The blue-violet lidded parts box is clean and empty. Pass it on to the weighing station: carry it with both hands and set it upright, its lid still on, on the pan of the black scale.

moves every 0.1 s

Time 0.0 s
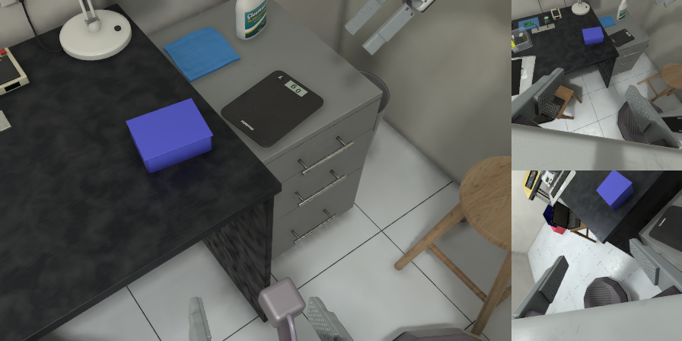C554 R542660436432564463488539591104e647634443 L499626301479562575597522509104e550608203

R501499499 L501499499
R498506505501503499500
R492517515502507498500
R487529526502511496500
R483537534503514495500
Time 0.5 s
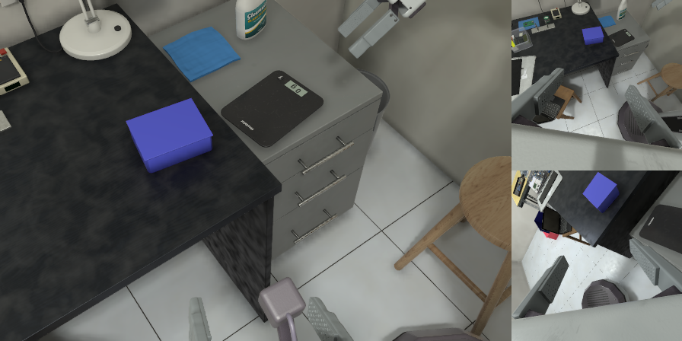C554 R538668443432567472500538593104e645635444 L499626301479562575597521509104e550607203

R481541538504515494500
R481543539504516494500
R481543539504517494500e478507511
R482542539504517494500
R482542539504517494500
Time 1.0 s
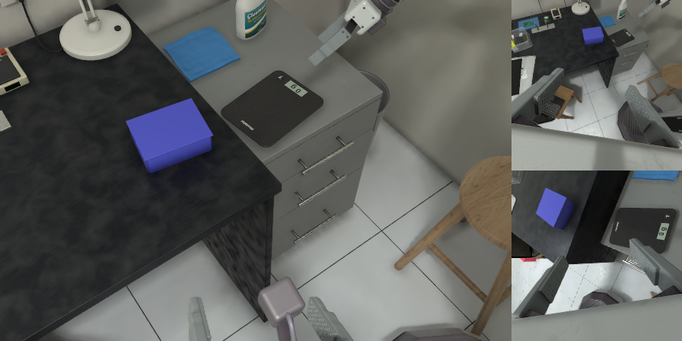C554 R528690463435576495529531591104e635637449 L498626301479562575597521509104e550608203

R482542539504517494500
R482542539505517494500
R482542539505517494500
R483542539504517494500
R483542539504516494500
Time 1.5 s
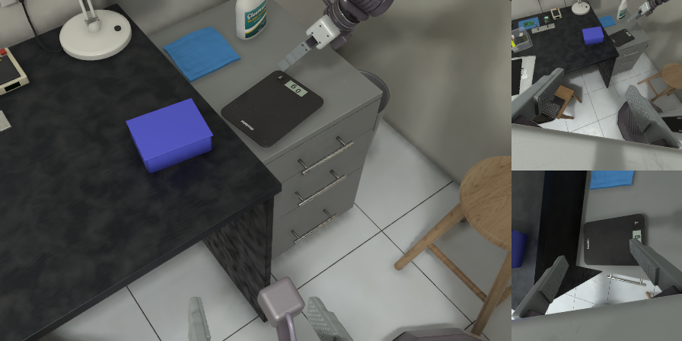C554 R519712483445582517556521580104e618638455 L498626301479562575597521509104e550608203

R483541539505516495500
R483541538505517495500
R484541538504517494500
R483540538504517494500
R483541538504517494500
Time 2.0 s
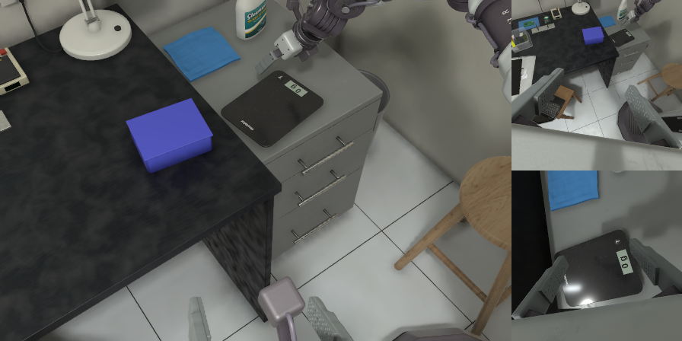C554 R510734502462585536578509562104e591641456 L498626301479562575597522509104e550608203

R484541538505517494500e422521482
R485537534504515495500
R486528528504512496500
R492520517503509497500
R496508507
